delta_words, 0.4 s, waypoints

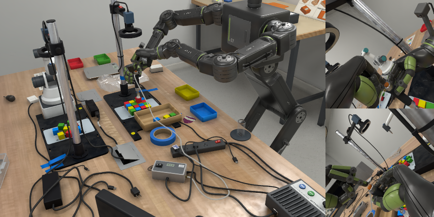R -163 672 1456, 34 1 -94, -94 -6 -34, 18, tips 15 28 124, 21 61 125, 4 60 125, -12 59 122, -28 57 109. L -155 630 1447, -56 83 1, 78 53 -35, 0, tips 21 -44 80, 17 -48 124, 6 -44 74, -10 -40 66, -22 -39 60. Base. Camera 846, -2 51 86, 100 5 0

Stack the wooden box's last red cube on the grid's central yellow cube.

R right 1 down 4 cw 1 close 14t499515495i500495499m500494497r500499500l500501500 L down 14 away 1 tipaway 0t500500500i500499500m500500500r500500500l501501501 B500500500
